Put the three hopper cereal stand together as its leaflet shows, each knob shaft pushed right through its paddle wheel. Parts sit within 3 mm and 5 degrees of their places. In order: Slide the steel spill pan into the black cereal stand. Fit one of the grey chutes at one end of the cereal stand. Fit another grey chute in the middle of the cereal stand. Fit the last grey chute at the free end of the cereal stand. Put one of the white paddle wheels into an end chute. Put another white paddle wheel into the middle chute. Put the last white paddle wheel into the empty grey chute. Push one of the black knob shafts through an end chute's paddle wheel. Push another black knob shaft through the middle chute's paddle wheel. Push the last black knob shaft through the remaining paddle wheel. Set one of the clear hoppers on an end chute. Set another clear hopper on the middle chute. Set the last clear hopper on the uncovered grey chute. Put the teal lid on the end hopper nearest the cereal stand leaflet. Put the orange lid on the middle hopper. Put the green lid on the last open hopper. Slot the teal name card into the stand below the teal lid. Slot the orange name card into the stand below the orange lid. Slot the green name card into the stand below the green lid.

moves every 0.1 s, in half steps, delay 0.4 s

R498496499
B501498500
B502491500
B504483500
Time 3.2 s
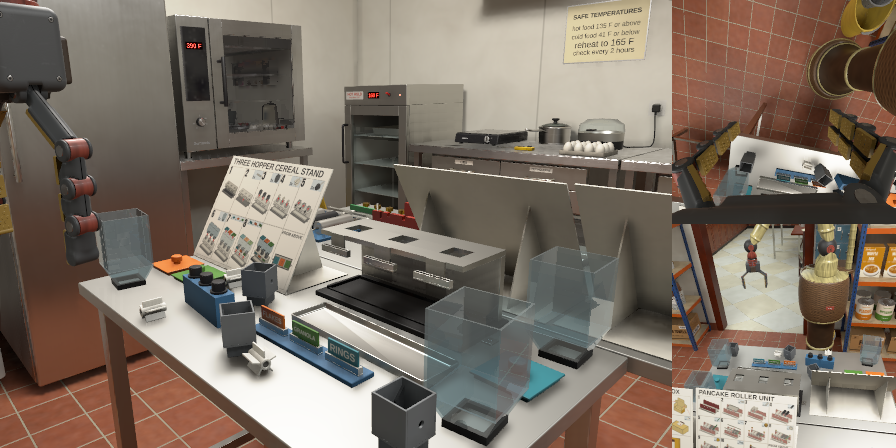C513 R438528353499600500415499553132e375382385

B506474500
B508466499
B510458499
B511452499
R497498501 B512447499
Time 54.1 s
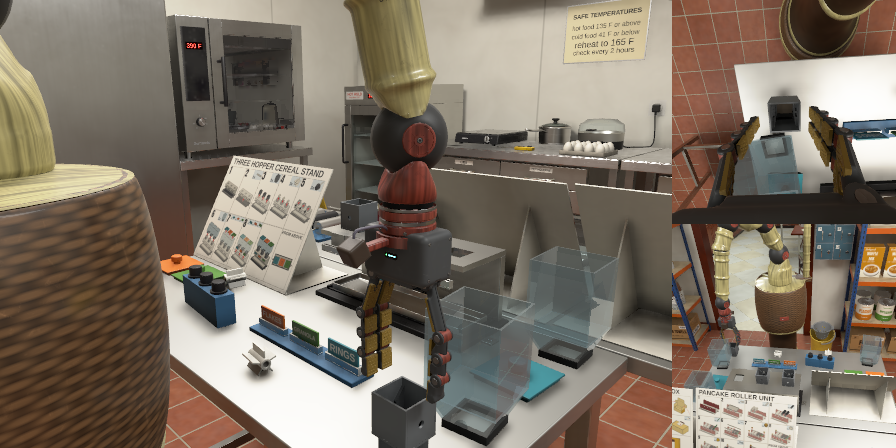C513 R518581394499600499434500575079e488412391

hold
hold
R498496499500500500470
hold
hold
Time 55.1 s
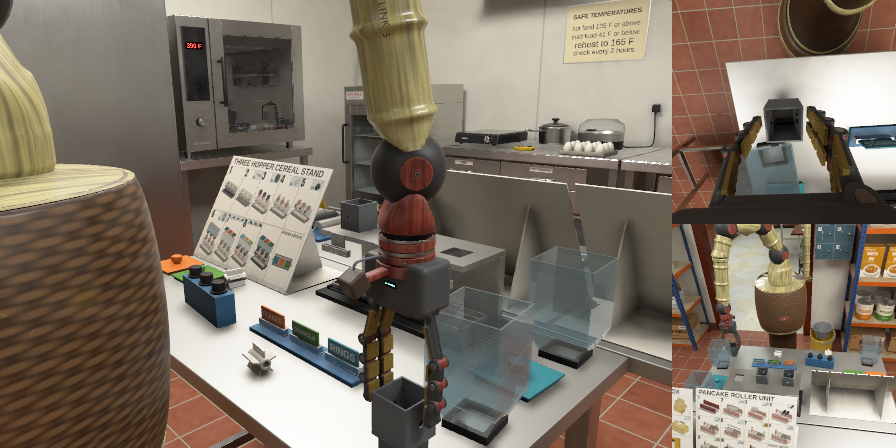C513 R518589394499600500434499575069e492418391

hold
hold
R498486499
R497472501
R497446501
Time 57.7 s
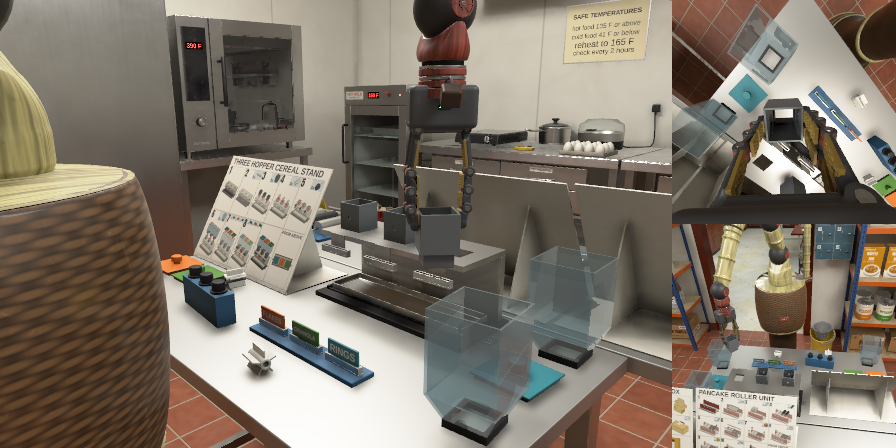C513 R536542439498600499400498496055e474394412

R534508592503454499500
R531510582503460499500
R521514558503472499500
R511512531503484499500
R501506509501494498500
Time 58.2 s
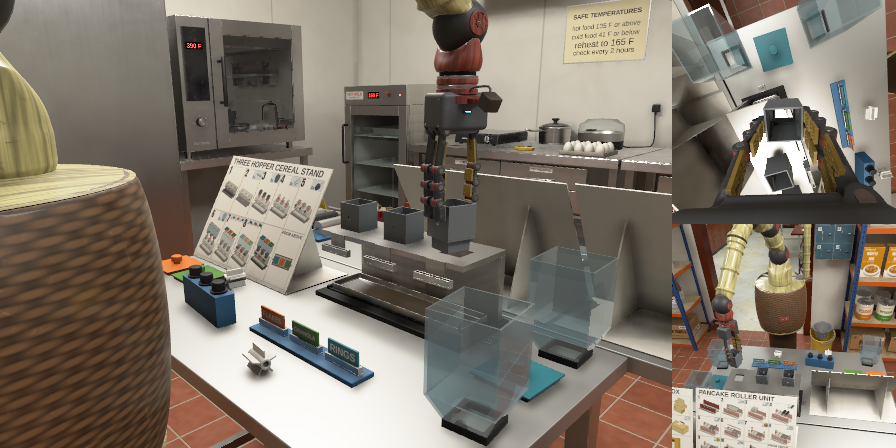C513 R547545466498600499413498451055e480406426

hold
hold
hold
hold
R498500499
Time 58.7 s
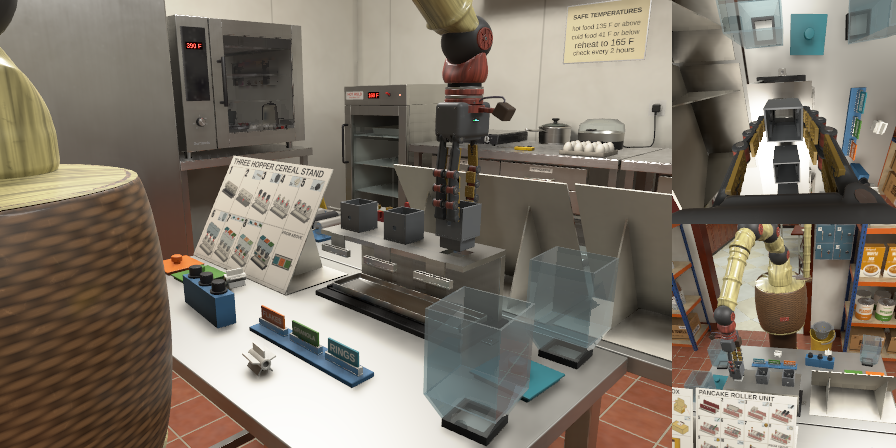C513 R553549479498600499426498433055e484414433

R496504499
R496506499
R496506499
R496506499
R496508499
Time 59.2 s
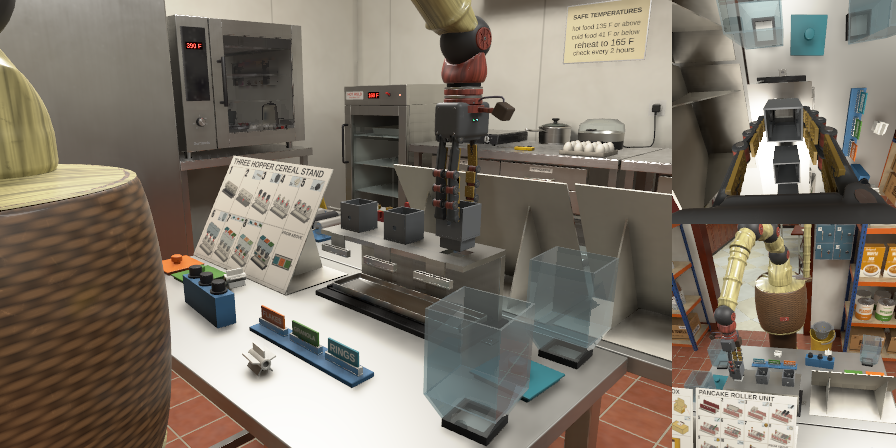C513 R553549479499600499426499433055e484415433

R498508499
R498506499
R498506499
R496506499
R496506499
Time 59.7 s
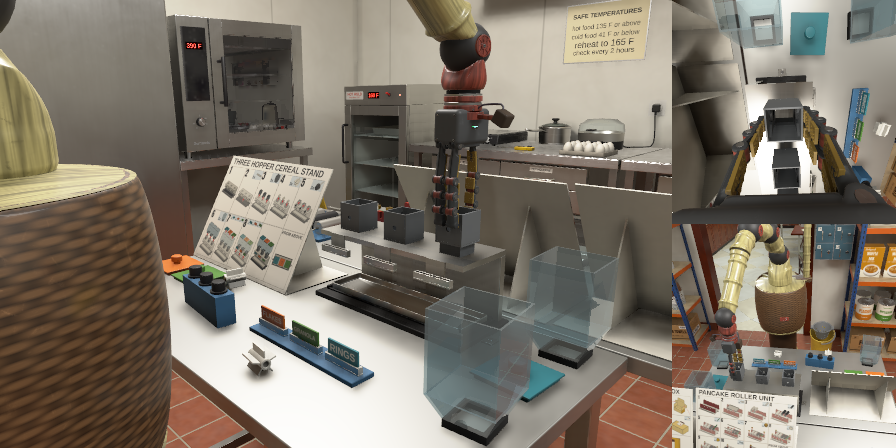C513 R553552479499600499426498433055e485416434

R496506499
R498508499
R498508499
R498506499
R496496499
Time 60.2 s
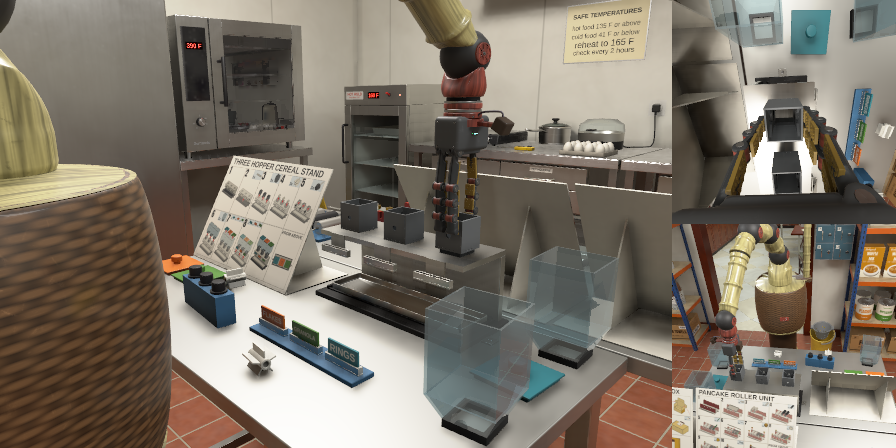C513 R553555479499600499426499433055e485418434

hold
hold
hold
hold
hold
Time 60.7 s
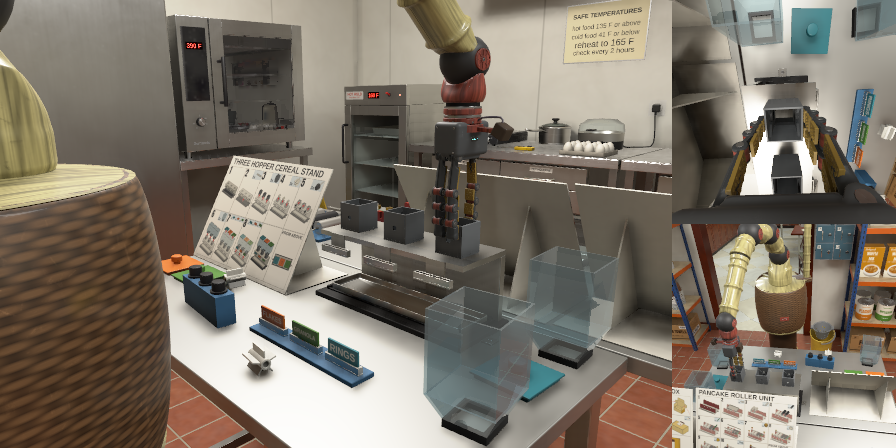C513 R553557479499600499426499433055e486419435

R498496499500500500520
hold
hold
hold
hold
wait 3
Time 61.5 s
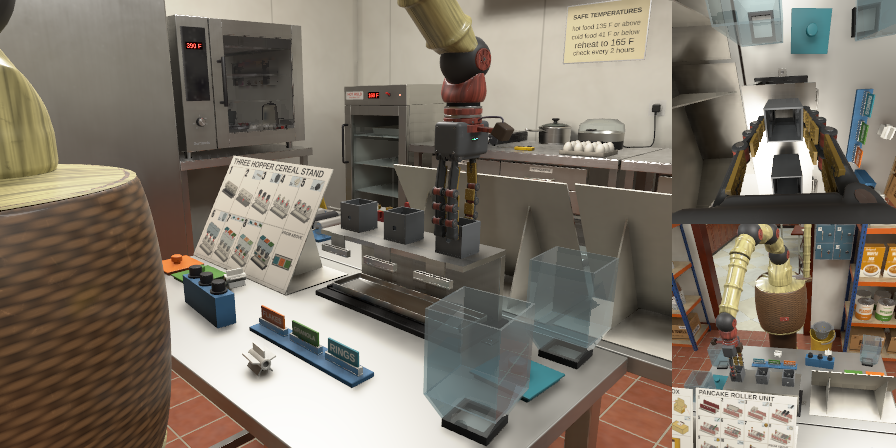C513 R553557479499600499426498433057e486419435

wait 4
R496496499
R494494498
hold
hold
hold
R498486499
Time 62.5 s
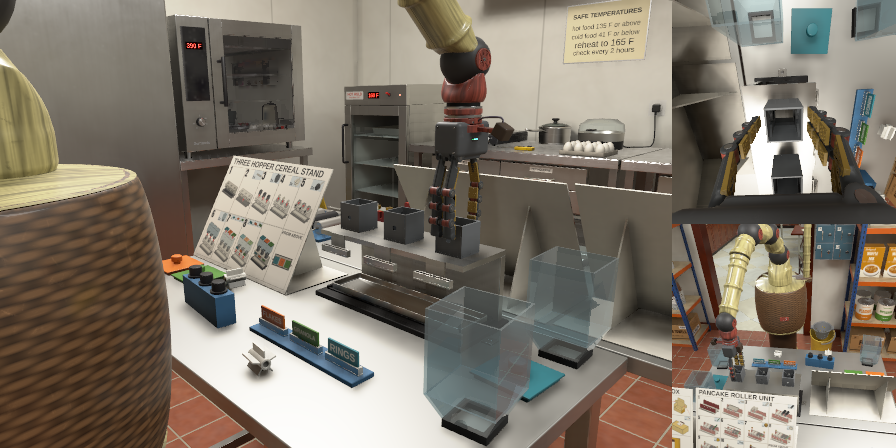C513 R553557479499600499426498433075e486419435

R498474499
R496456499501500498500
R488450498499502497470
R467452504499512497500
R439468507500522500500
R410484510500532500500
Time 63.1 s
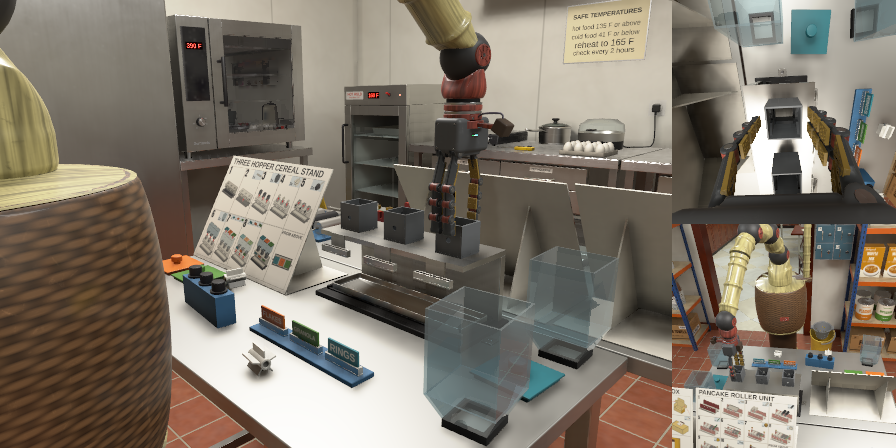C513 R553555479499600499426499433075e485418434

R392492512499538502500
R384498513499540502500
R385500514499540502500
R387510514499540502500
R388518513499538502500
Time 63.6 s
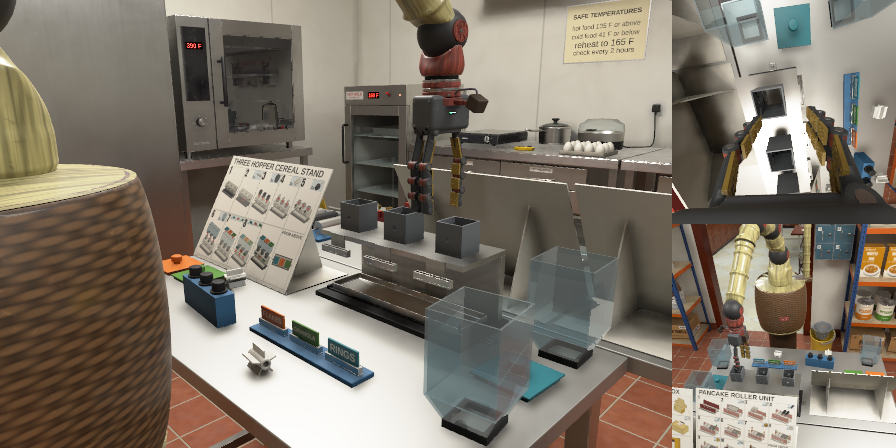C513 R542546480500600499417500445069e477407433

R388526513499536502500
R390530513502536501500
R391532511502536501500
R391530511501534503500
R389530511501532503500
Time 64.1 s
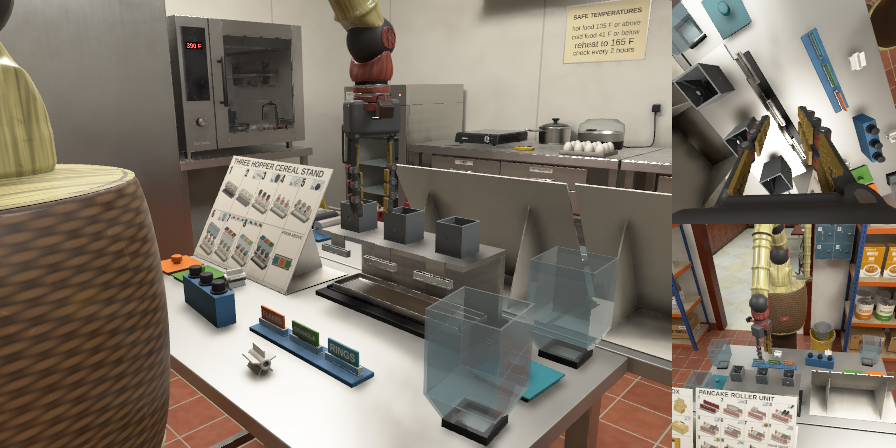C513 R512548484500600498402500478045e463399436

R391532511499532502500
R391532511499530502500
R392532512501530503500
R392532512501530503500
R391532511501528503500
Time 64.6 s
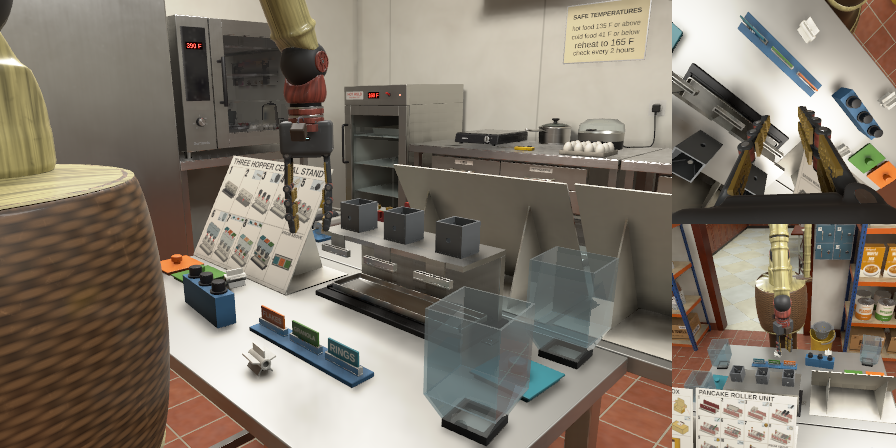C513 R484557488500600499400500510045e450398443

R391532511501528503500
R392530512501528503500
R393532510501526503500
R391532509501526503500
R392534512501526503500
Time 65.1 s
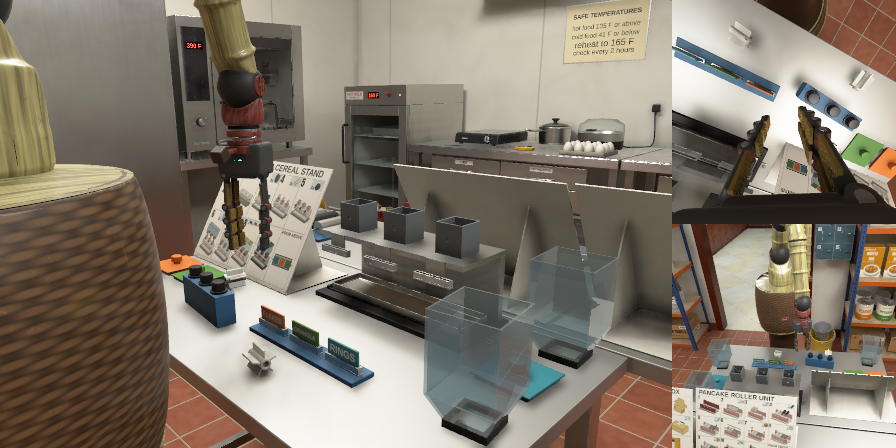C513 R455566491500600498407500536045e437401451

R394536513501524503500
R399546510501522503500
R408550509501522503500
R430542508501518503500
R454528505501512503500
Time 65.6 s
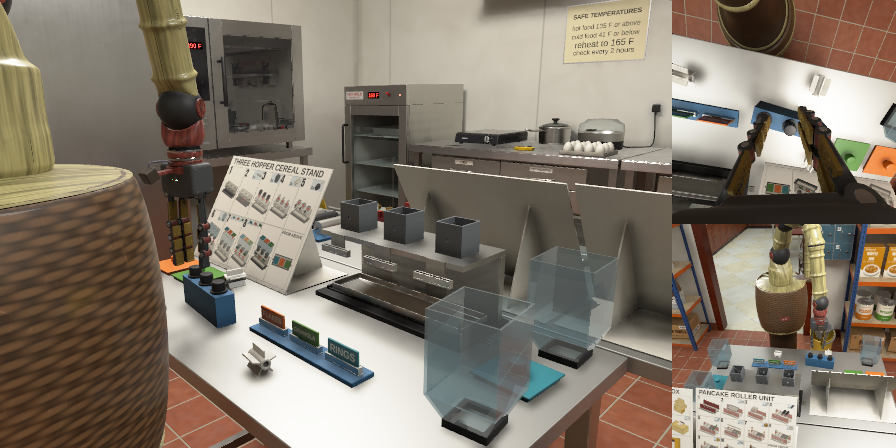C513 R427575495500600498418501558045e421407460

R478512503
hold
hold
hold
hold
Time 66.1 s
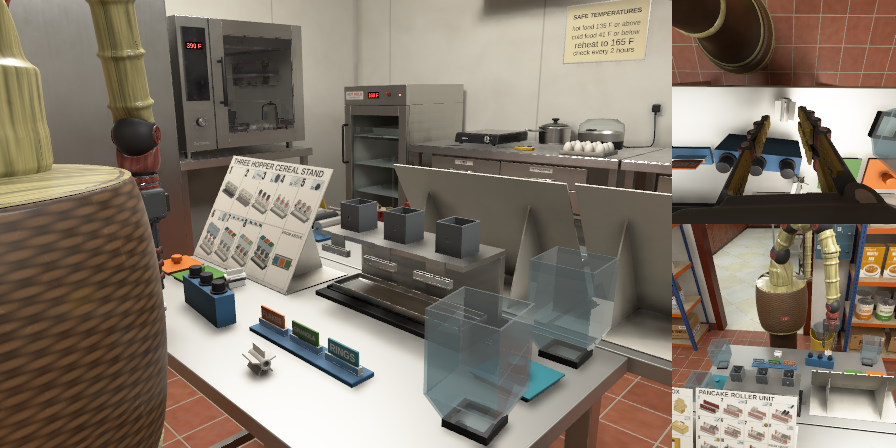C513 R406586497499600498430501571045e407416467

hold
hold
R503498497
hold
hold
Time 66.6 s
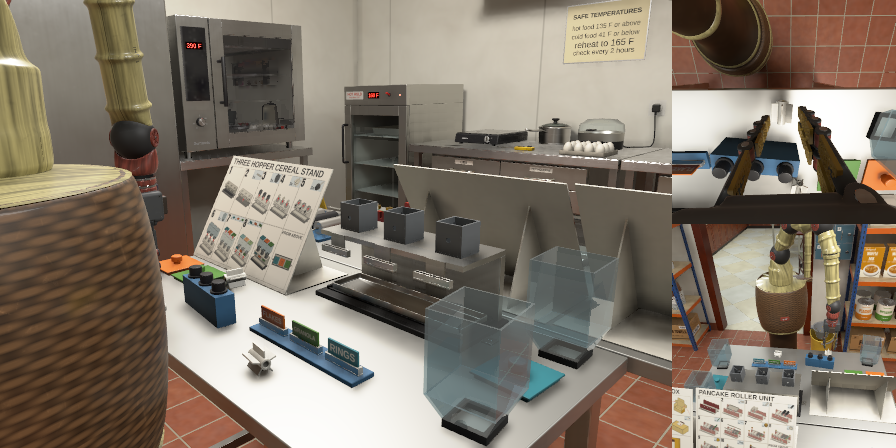C513 R405587497499600499430500571045e406417468

R501496498
hold
R501498498500502500500
R501502496500506500500
R504510495501512498470
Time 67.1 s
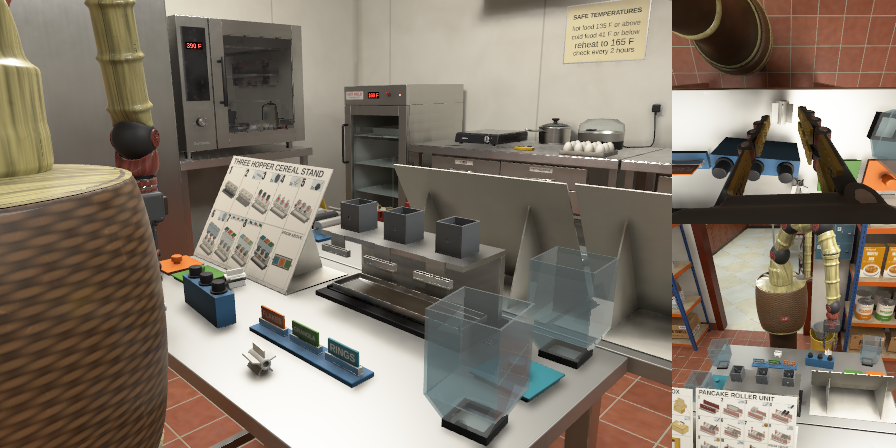C513 R406587497498600499430500571045e407417468

R506518496501516498500
R504524495500514500500
R503524497502510501500
R501520496
R499516496
R499508496
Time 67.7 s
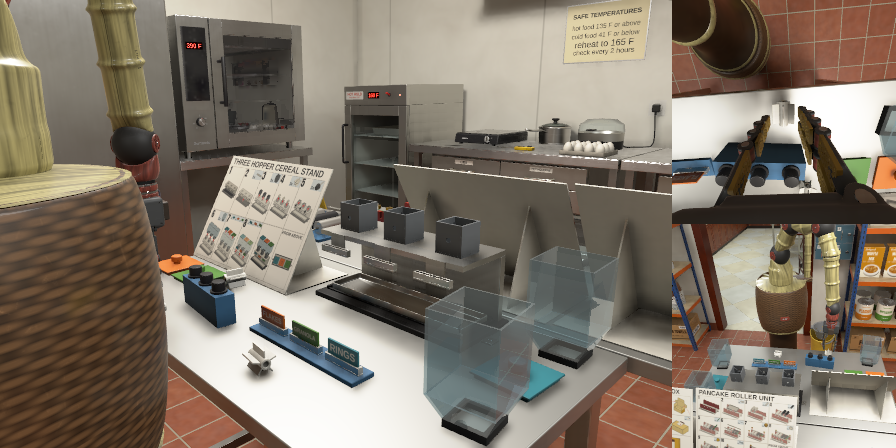C513 R406590497499600499437501577043e407419469

hold
hold
hold
R501496498500500500485
hold
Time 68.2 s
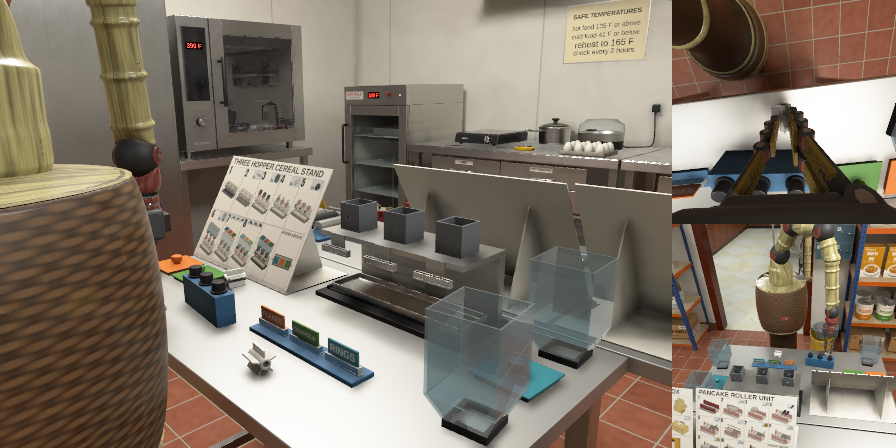C513 R406595497499600499439500579015e407424471

hold
R501498498
hold
hold
hold
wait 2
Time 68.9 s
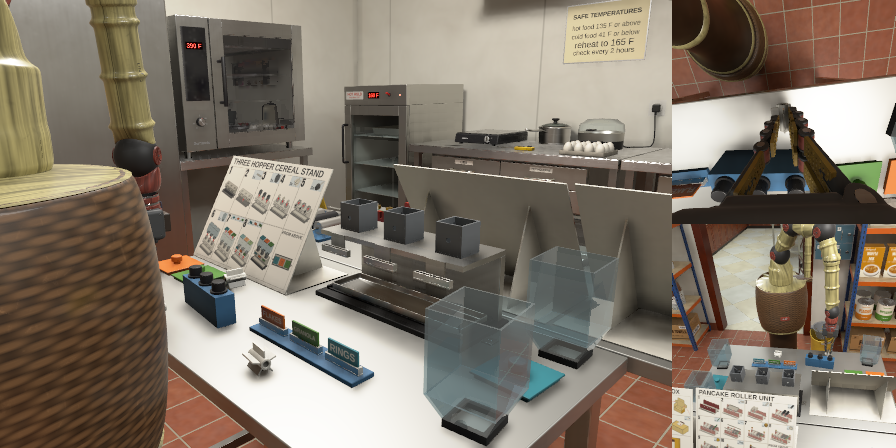C513 R406595497499600499439500579012e407424471

hold
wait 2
R501484496
R503470497
R512446502
R522426503
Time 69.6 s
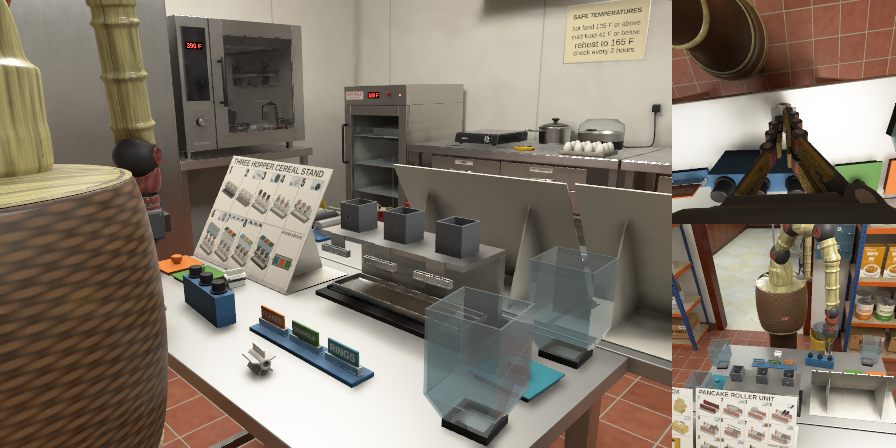C513 R406595497499600499439500579002e407424471

R537408508501502498500
R552404509503504499500
R569412515503504499500
R582426519
R595442524501502496500
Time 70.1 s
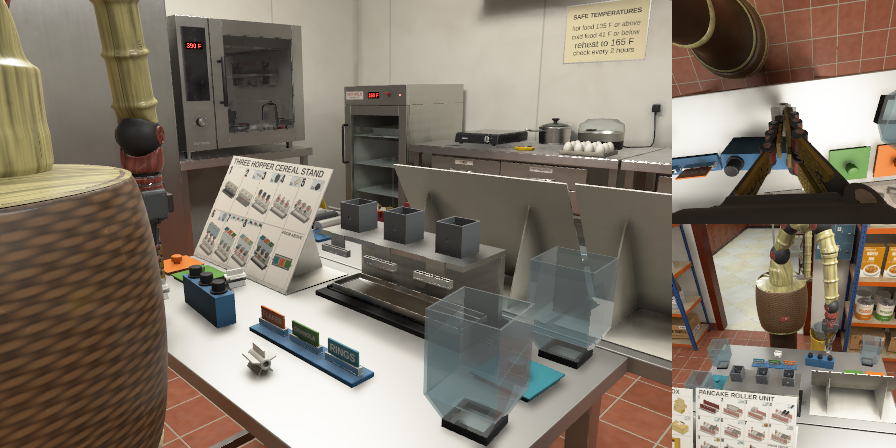C513 R409583498499600500439500579002e409416467

R603452527503502497500
R605456525504502495500
R605454525504502495500
R607454526504500495500
R607454526502500494500
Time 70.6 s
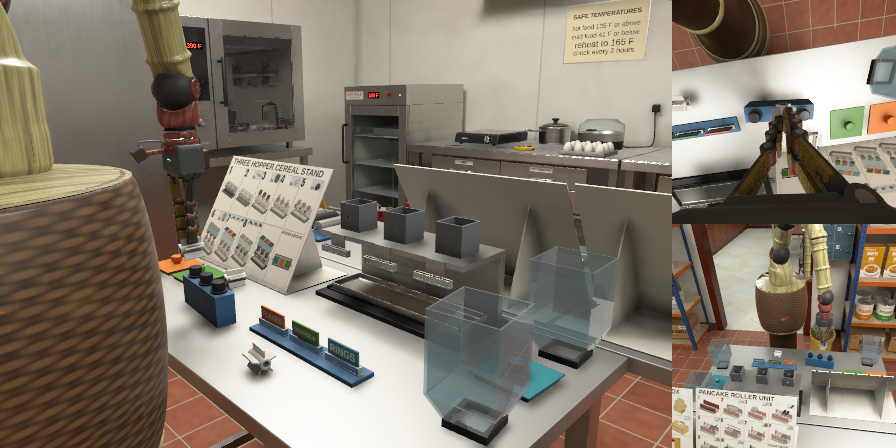C513 R429565503500600502441498581002e420401457

R605456525502498494500
R605456525502496494500
R607456526502496494500
R607454526503496492500
R605454525504496493500
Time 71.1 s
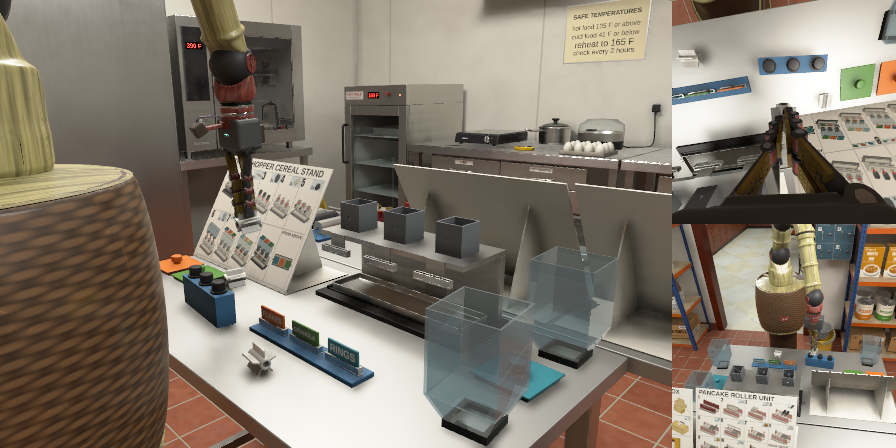C513 R457554510503600505441497581002e432397452

R604458523502494494500
R605462525502492494500
R605472525502492494500
R596488522502494494500
R580506519502494494500
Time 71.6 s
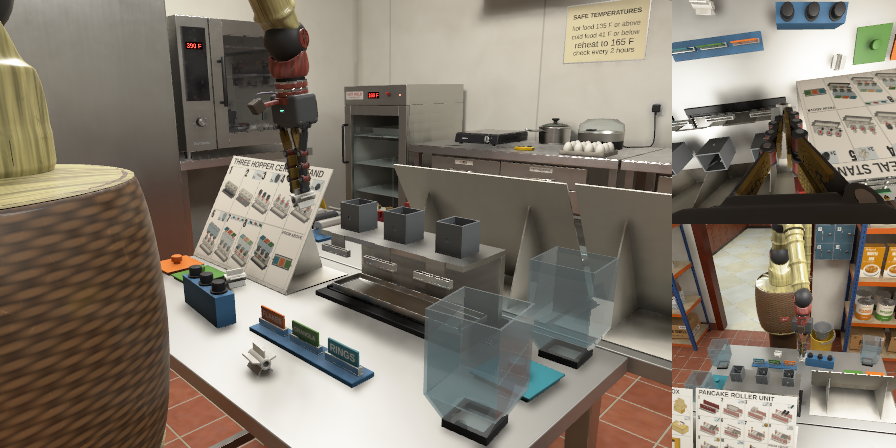C513 R484543518506600508438498578002e443397449

R549516510502496494500
R522518503
R505510498
hold
hold
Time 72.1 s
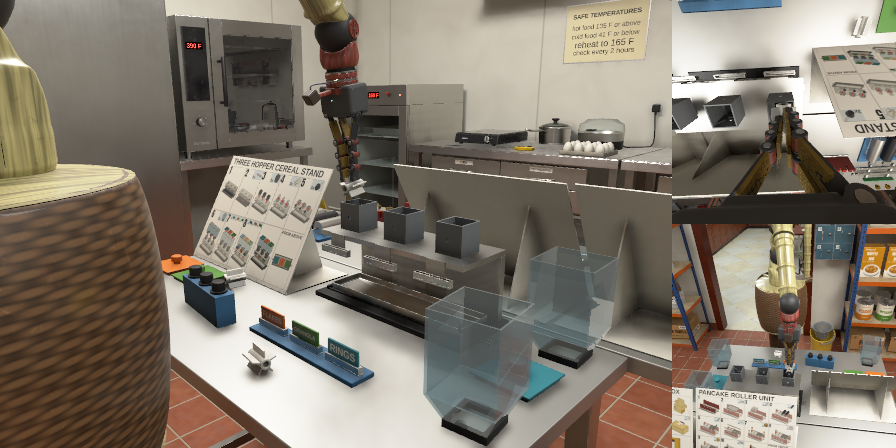C513 R509540524509599509433499574002e454403451

hold
hold
R500502500
R499504497500498500500
R499508497
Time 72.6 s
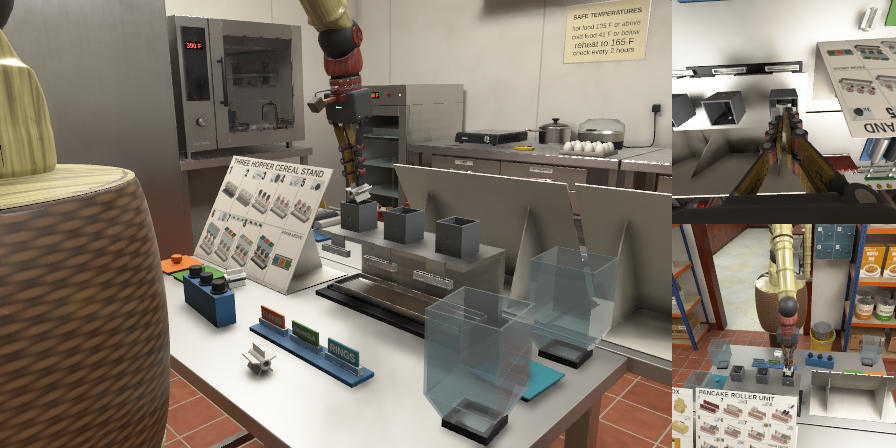C513 R510543524511599510433500574002e456405452

R499508497
R499508497
R499506496
R498504495
hold
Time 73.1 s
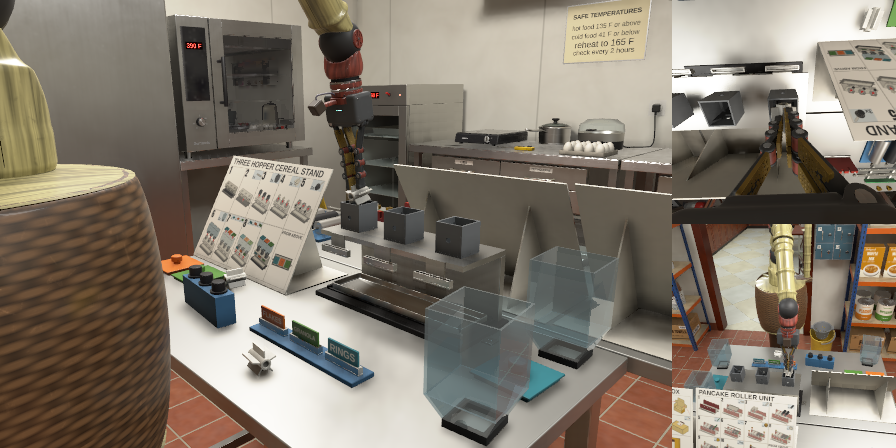C513 R510545525510599509432500574002e456406452

R499500496497500503500
R501502498493500508500
R504506501490500511500
R506506502489500513500
R504506501490500511500
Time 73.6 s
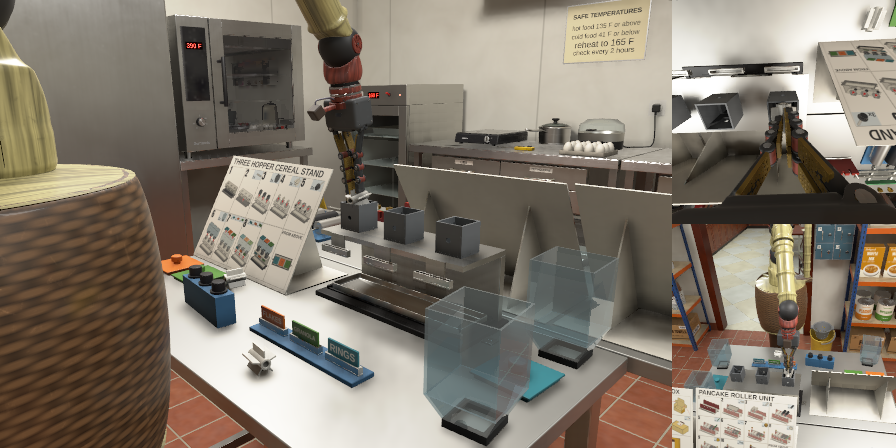C513 R510546524510599509432500574002e457407453

R503506499493500508500
R501506498
R501508498499500502500
R499510497
R501508498
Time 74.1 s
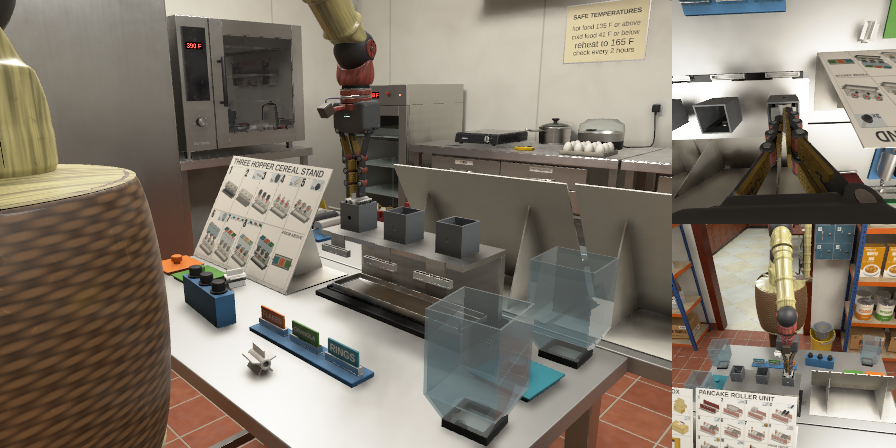C513 R510549525500600500432500574002e461413456

R501508498
R499508497
R499508497
R501508498
R501510498
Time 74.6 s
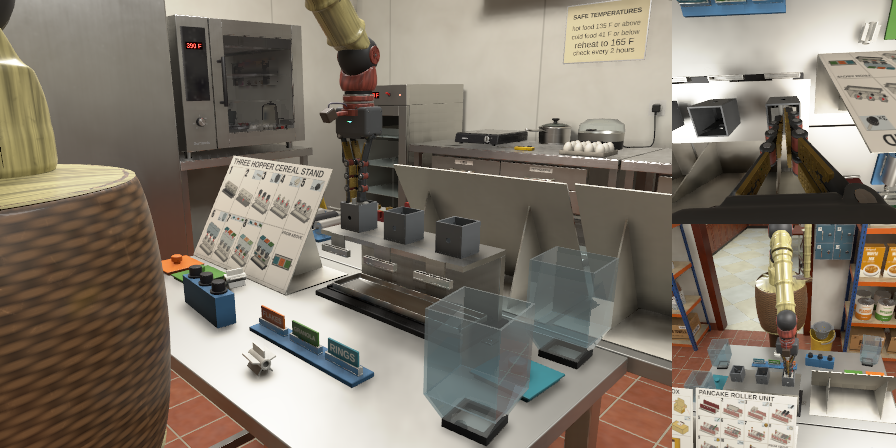C513 R511552525499600499432500574002e462417458

R499510497
R499506497
R499504497
R499502497
hold
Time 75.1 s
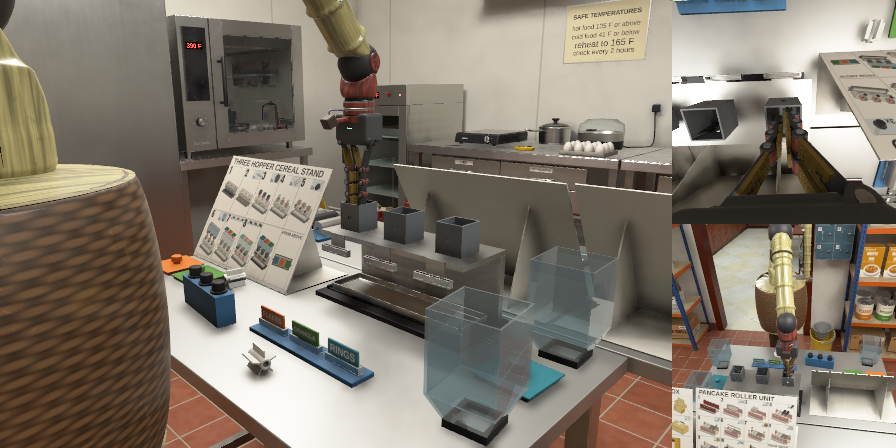C513 R511555525499600499432500574002e463419459

hold
R501498498
hold
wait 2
R499496497
hold
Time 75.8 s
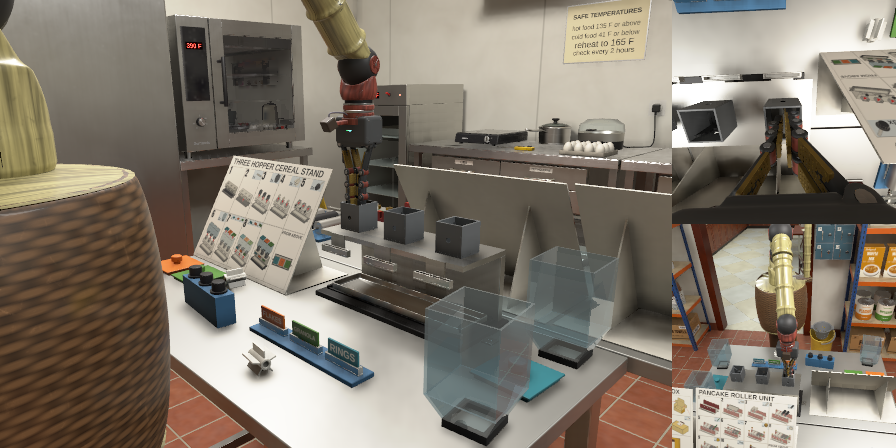C513 R511556525499600499432500574002e463420459

hold
hold
R499496497500500500510
R499496497500500500507
hold
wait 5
